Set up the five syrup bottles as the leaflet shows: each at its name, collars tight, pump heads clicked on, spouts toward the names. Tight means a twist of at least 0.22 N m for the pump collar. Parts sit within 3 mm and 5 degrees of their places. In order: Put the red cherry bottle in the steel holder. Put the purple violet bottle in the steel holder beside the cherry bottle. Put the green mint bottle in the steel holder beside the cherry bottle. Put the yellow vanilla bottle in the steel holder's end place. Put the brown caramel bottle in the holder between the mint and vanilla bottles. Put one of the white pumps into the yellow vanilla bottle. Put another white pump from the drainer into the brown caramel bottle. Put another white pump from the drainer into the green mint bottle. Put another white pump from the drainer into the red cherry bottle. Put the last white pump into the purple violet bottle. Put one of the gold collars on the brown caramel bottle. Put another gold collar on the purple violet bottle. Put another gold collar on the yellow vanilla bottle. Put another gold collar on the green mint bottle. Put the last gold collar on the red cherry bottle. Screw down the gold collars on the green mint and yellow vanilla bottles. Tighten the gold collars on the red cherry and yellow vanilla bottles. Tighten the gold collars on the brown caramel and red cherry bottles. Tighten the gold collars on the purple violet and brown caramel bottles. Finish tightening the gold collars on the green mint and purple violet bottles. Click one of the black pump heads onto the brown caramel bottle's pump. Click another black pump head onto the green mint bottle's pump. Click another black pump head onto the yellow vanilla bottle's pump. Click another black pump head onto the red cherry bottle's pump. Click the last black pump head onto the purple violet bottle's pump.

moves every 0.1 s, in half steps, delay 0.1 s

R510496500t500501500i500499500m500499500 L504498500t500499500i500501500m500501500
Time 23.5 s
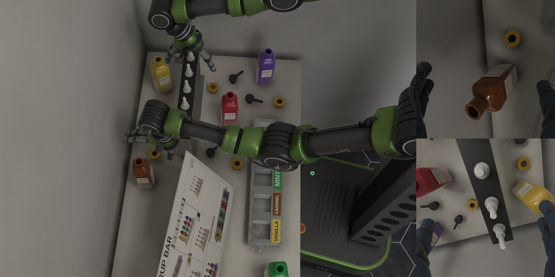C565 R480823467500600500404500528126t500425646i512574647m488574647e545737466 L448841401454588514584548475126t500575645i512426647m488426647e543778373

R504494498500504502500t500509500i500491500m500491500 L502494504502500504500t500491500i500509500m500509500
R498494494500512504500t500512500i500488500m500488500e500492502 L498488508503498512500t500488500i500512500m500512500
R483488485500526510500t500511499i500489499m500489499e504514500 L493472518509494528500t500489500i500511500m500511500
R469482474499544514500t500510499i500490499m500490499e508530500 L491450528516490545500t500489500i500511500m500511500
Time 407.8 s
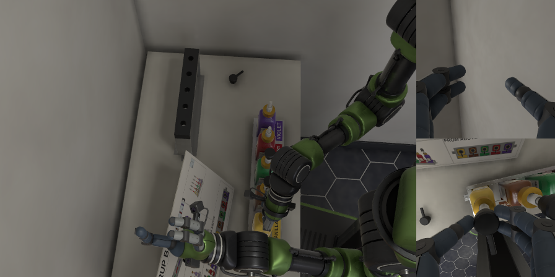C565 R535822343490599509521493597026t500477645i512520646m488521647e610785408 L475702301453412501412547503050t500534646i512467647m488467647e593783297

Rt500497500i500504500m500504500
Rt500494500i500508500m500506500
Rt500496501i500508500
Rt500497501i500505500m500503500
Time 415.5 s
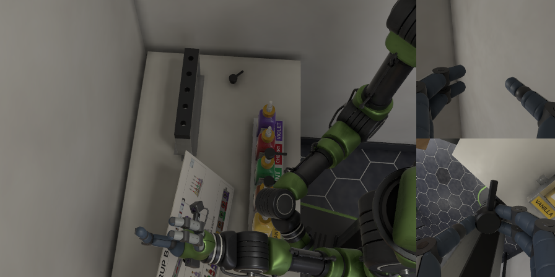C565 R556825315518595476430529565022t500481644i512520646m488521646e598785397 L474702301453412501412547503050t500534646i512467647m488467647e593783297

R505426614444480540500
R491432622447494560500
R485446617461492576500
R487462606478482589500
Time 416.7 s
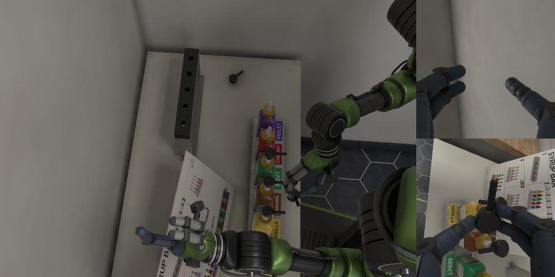C565 R553810354449569448424436490022t500481644i512520646m488520646e641775426 L475702302453412502412547503050t500534646i512467647m488467647e593783297

R493494526559438559500
R493494528562438557500
R493494528564438553500
R493494530566438551500
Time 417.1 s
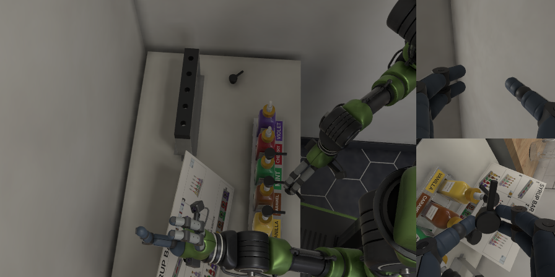C565 R552809359444568452461428443022t500481644i512520646m488520646e637774435 L475702301453412502412547503050t500534646i512467647m488467647e593783297

R493494532570440547500
R490494536574442543500
R488492542577446535500
R484490549579450525500
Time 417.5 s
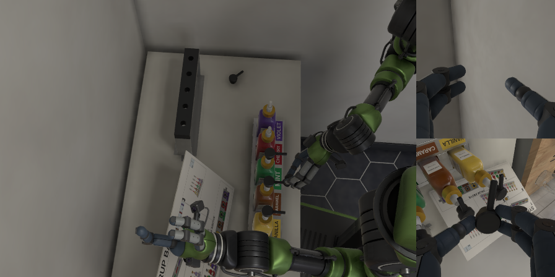C565 R551808365442572461503454411022t500481644i512520646m488520646e630773442 L475702302453412502412547503050t500534646i512467647m488467647e593783297

R479486565578458511500
R472486585574470495500
R469486605563484479500
R471490621550498462500
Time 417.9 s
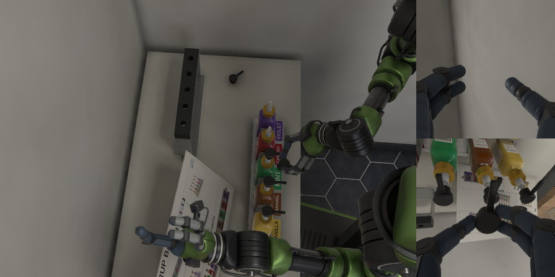C565 R546806379448584482524494403022t500481644i512520646m488520646e632774438 L475702302453412502412547503050t500534646i512467647m488467647e593783297

R472496629532510449500
R474504629519516443500
R475518619507518442500
R478536601498516446500
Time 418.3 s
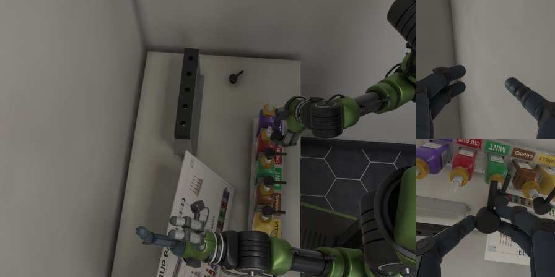C565 R543807400476597497518502402022t500481644i512520646m488520646e635779417 L475702301453412501412547503050t500534646i512467647m488467647e593783297

R483550577494514454500t500522491i500478491
R490548548493508466500
R497538524495504478500
R502520508499500488500
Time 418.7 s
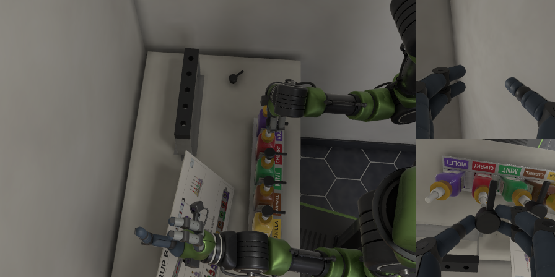C565 R541815410499600495513495401022t500481644i512520646m488520646e626783407 L474702301453412502412547503050t500534646i512467647m488467647e593783297

hold
hold
R502500500
hold
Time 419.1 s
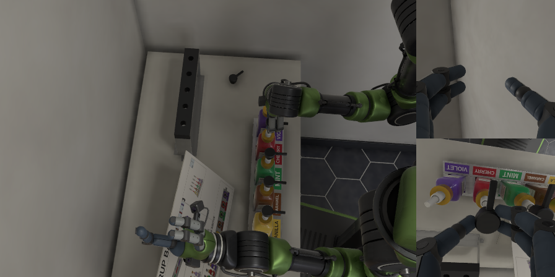C565 R541816410501600495513495401022t500481644i512520646m488520646e625783406 L475702301453412501412547503050t500534646i512467647m488467647e593783297

hold
hold
R502500500
R502502498
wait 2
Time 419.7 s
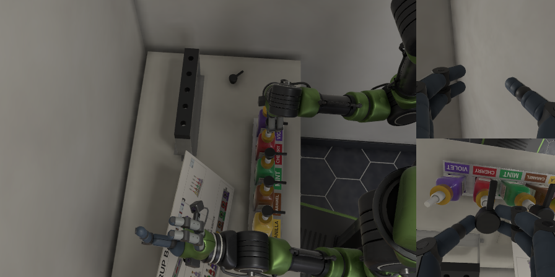C565 R541816410501600495513495401022t500481644i512520646m488520646e625783406 L475702301453412502412547503050t500534646i512467647m488467647e593783297

hold
R502504500496498500500
R502508500494498498500
R502514500494498498500
R502518498
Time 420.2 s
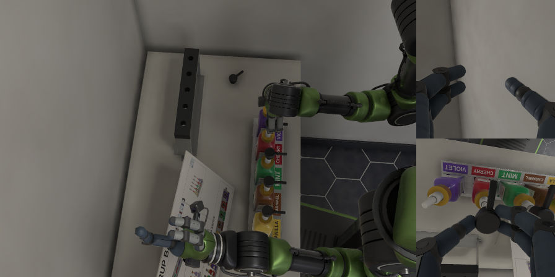C565 R541817410502600492514492401022t500481644i512520646m488520646e625783406 L475702301453412502412547503050t500534646i512467647m488467647e593783297

R502522498
R502522500
R502522500
R502522500
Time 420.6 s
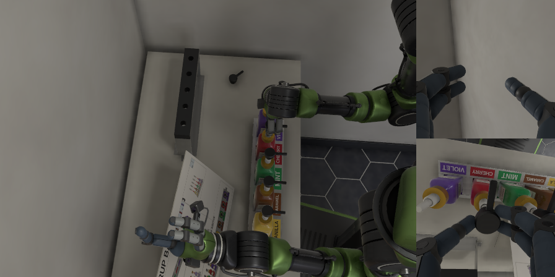C565 R541821410502600492514492401022t500481644i512520646m488520646e626783406 L475702301453412502412547503050t500534646i512467647m488467647e593783297

R502524498
R502524498
hold
hold
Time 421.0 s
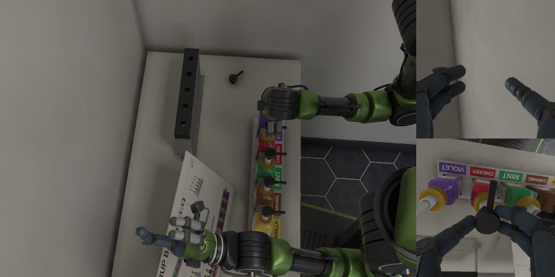C565 R541823410502600492514492401022t500481644i512519646m488520646e626783406 L475702301453412501412547503050t500534646i512467647m488467647e593783297

R502508500t500524489i500481493m500481493
R502502500
R502496500
R502492498
R502492498
hold
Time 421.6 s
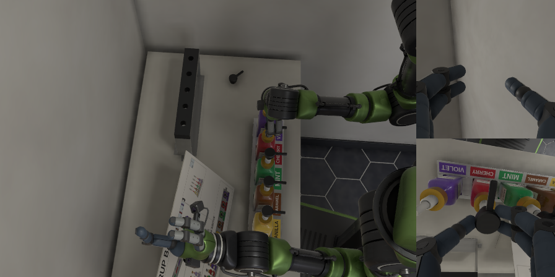C565 R541822410502600492514492401022t500481644i512520646m488520646e626783406 L475702301453412502412547503050t500534646i512467647m488467647e593783297

hold
Rt500518493i500485495m500484495
R502494500t500506498i500495499m500494499
Rt500499500i500501500m500501500
Rt500498500i500502500m500502500
Rt500497499i500503499m500503499
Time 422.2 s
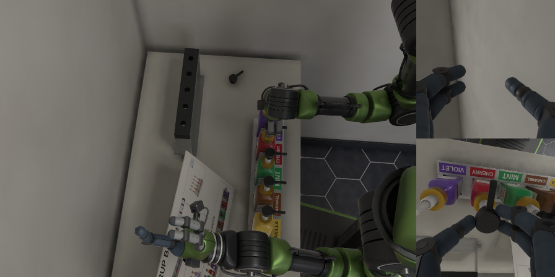C565 R541822410502600492514492401026t500479645i512522647m488522647e626783406 L475702301453412502412547503050t500534646i512467647m488467647e593783297

Rt500497499i500504499m500504499
Rt500494500i500505500m500505500
Rt500495501
Rt500496501
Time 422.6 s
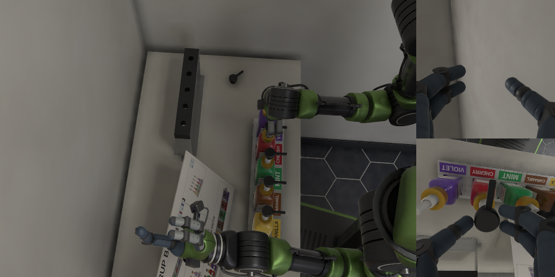C565 R541822410502600492514492401035t500474644i512526646m488526646e626783406 L475702301453412502412547503050t500534646i512467647m488467647e593783297

Rt500498501
R502498500i500501500
R502488500
R502472500
R498452506500496506500
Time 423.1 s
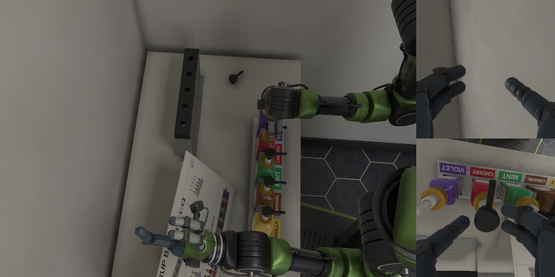C565 R541821410502600492514492401039t500471645i512528646m488527647e626783406 L475702301453412502412547503050t500534646i512467647m488467647e593783297

R493440518498494510500
R486448541494500508500
R477466565488508505500
R468500589478520499500
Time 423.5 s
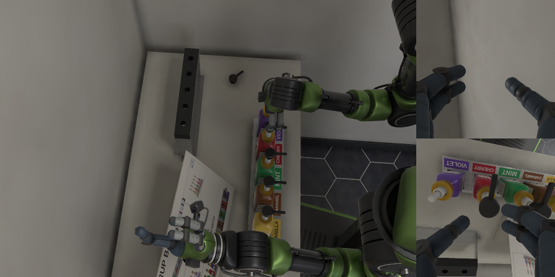C565 R539812414498599490515490402040t500471645i512528646m488527647e623783404 L475702301453412502412547503050t500534646i512467647m488467647e593783297

R461530604468526495500
R461556612460526490500
R463570614458520490500
R467578611464510494500
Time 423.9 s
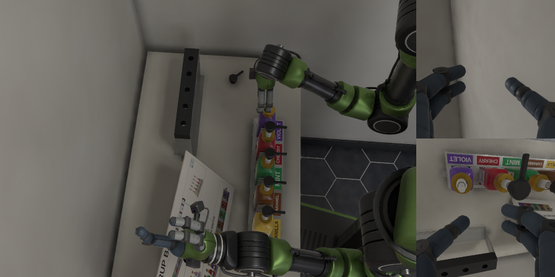C565 R533817431499596471502471404040t500471645i512528646m488527647e609785402 L475702301453412502412547503050t500534646i512467647m488467647e593783297

R471582607472498497500
R471584603486484499500
R472586599498472502500
R472586597514460503500
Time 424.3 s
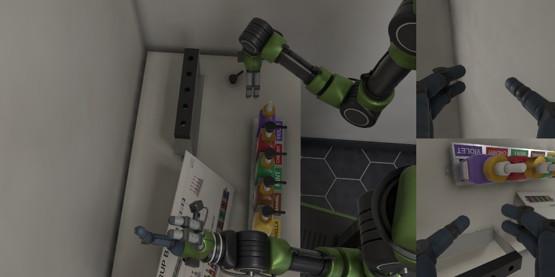C565 R527831449502590456502456410040t500471645i512528646m488527647e596784410 L475702302453412502412547503050t500534646i512467647m488467647e593783297

R472586595524452505500
R472586595536446510500
R472586593541442514500
R474586593543442518500
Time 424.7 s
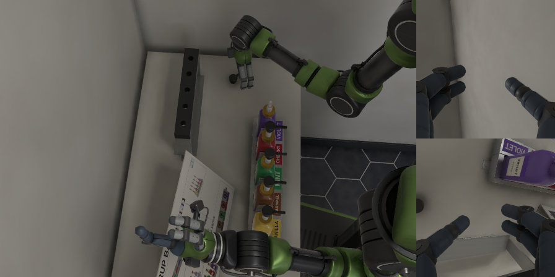C565 R522846465510594469528467410040t500471645i512528646m488527647e590783415 L474702302453412502412547503050t500534646i512467647m488467647e593783297

R476584591539446520500
R478582585531458517500
R479576575523470515500
R486562553516484511500
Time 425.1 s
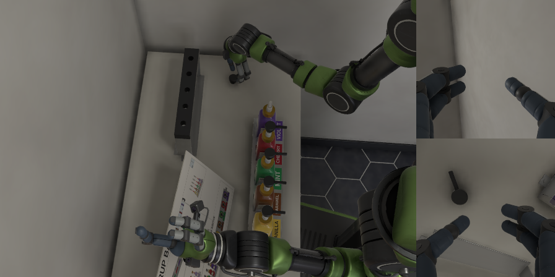C565 R518860482506599490555488418040t500471645i512528646m488527647e588782419 L475702302453412502412547503050t500534646i512467647m488467647e593783297

R491546532
R495526512
hold
hold
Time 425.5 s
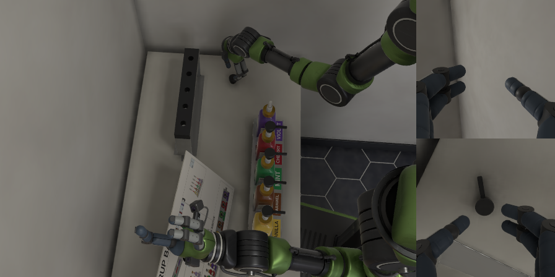C565 R516868488503600495560494420040t500471645i512528646m488527647e585781422 L474702302453412502412547503050t500534646i512467647m488467647e593783297

hold
hold
hold
hold
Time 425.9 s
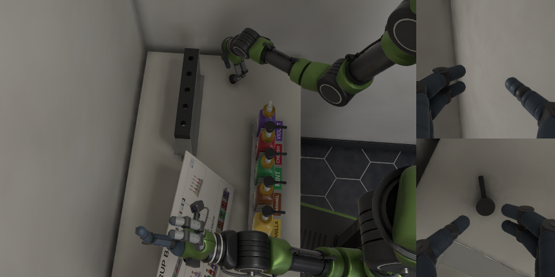C565 R516868487503600496560495420040t500471645i512528646m488527647e585781421 L475702302453412502412547503050t500534646i512467647m488467647e593783297

R502508498
R502520498
R502540498
R502554500
R502554500
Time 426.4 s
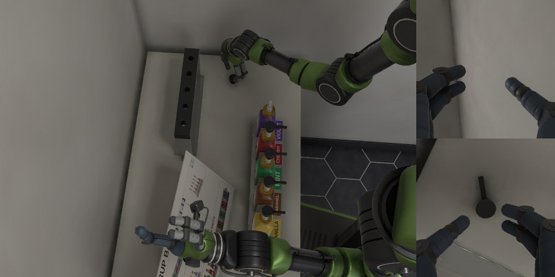C565 R516872487503600495560494420040t500471645i512528646m488527647e583781423 L475702302453412502412547503050t500534646i512467647m488467647e593783297

R502540500
R502522498
hold
hold
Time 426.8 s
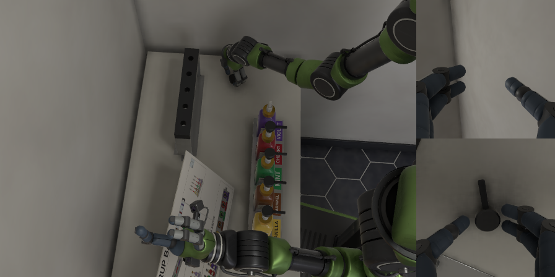C565 R516879487503600495560494420040t500471645i512528646m488527647e581779425 L474702302453412502412547503050t500534646i512467647m488467647e593783297

hold
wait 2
Rt500505500i500495500m500495500
hold
Rt500505500i500495500m500495500
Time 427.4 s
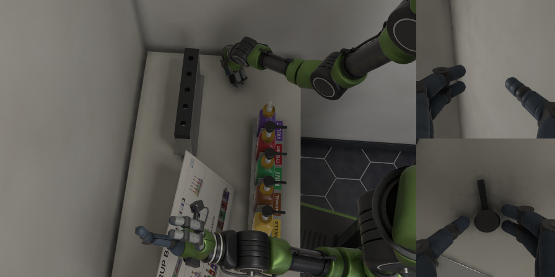C565 R516879487503600496560495420035t500473645i512526646m488525647e581779425 L475702302453412502412547503050t500534646i512467647m488467647e593783297

Rt500505500i500495500m500495500
Rt500505500i500495500m500495500
Rt500505500i500495500m500495500
Rt500505498i500497499m500497499
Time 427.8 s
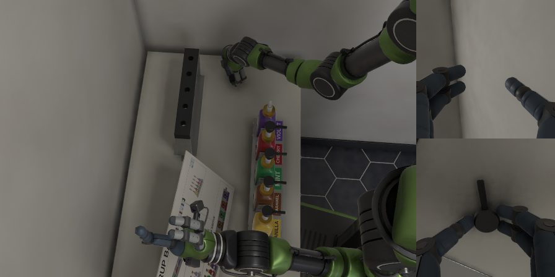C565 R516879487503600496560495420026t500478646i512521647m488521647e581779425 L475702302453412502412547503050t500534646i512467647m488467647e593783297

Rt500514494i500489496m500489496
Rt500523489i500482493m500482493
Rt500525488i500480492m500480492
R500492500i500479492m500479492
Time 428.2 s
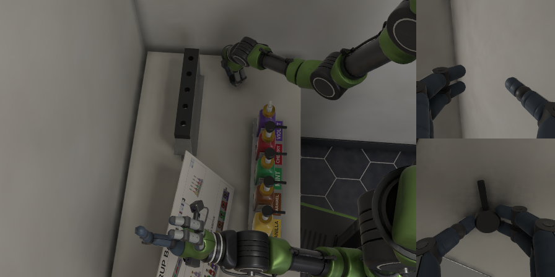C565 R516879487503600495560495420022t500481644i512520646m488520646e581779425 L475702302453412502412547503050t500534646i512467647m488467647e593783297

R500482500t500523490
R504458498
R510430492502504500500
R519402485502508502500
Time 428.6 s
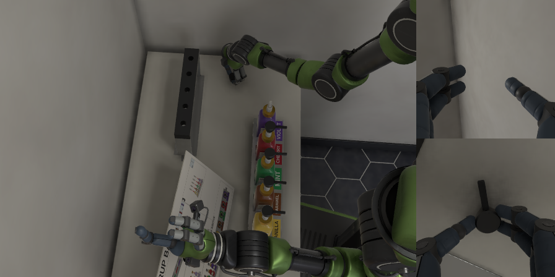C565 R516874487503600496559495420022t500481644i512520646m488520646e584781423 L475702302453412502412547503050t500534646i512467647m488467647e593783297

R527384477504512502500
R537376470504518502500
R544374464504522502500
R552380454504528502500
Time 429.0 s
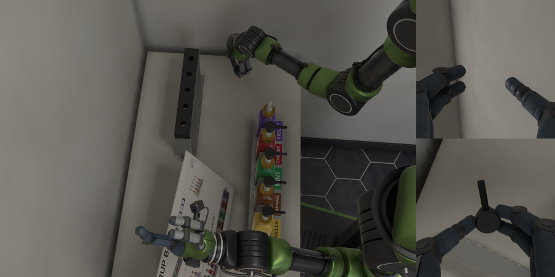C565 R522854483501600498552498415022t500481644i512520646m488520646e595784413 L475702302453412501412547503050t500534646i512467647m488467647e593783297

R560388447504534500500
R569404433502542500500
R574420421500550500500
R570430407498556500500
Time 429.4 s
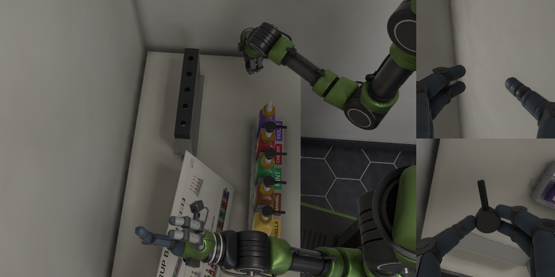C565 R532837473500600500532500405022t500481644i512520646m488520646e606785403 L475702302453412501412547503050t500534646i512467647m488467647e593783297

R556432398498560498500
R543430392496560498500
R529426389494558498500
R521426389494550500500
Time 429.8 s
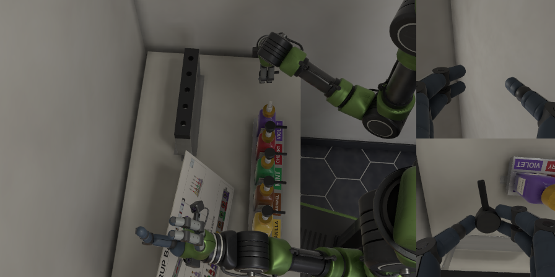C565 R540825455499600499499499400022t500481644i512520646m488520646e615784398 L475702301453412501412547503050t500534646i512467647m488467647e593783297

R515428389494538500500
R513440394494522502500m500478491
R510460406496502502500
R509484430496492500500
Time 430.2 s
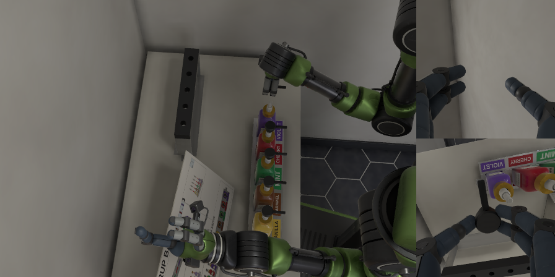C565 R542815438498600497483497402022t500481644i512520646m488520646e620784400 L475702301453412501412547503050t500534646i512467647m488467647e593783297

R506506456496492498500
R503514478
hold
R500506496498500498500
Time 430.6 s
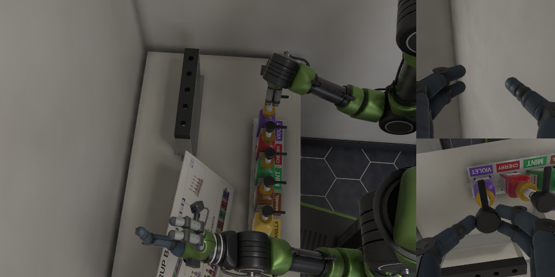C565 R543816432499600495486495401022t500481644i512520646m488520646e622783400 L475702301453412502412547503050t500534646i512467647m488467647e593783297

hold
hold
Rt500522491
R502500500
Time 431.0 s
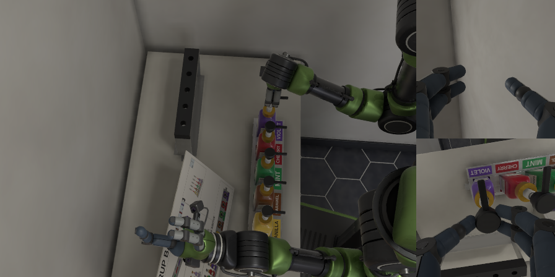C565 R543816432500600495486495401022t500481644i512520646m488520646e622784400 L475702301453412502412547503050t500534646i512467647m488467647e593783297

R504504502496502502500
R504508504492504504500
R504514502490504504500
R504518500
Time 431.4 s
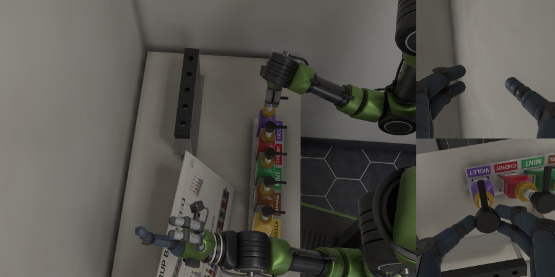C565 R543817432498600491485491402022t500481644i512520646m488520646e622783400 L475702301453412502412547503050t500534646i512467647m488467647e593783297

R502522500
R502522500
R502522500
R502524498
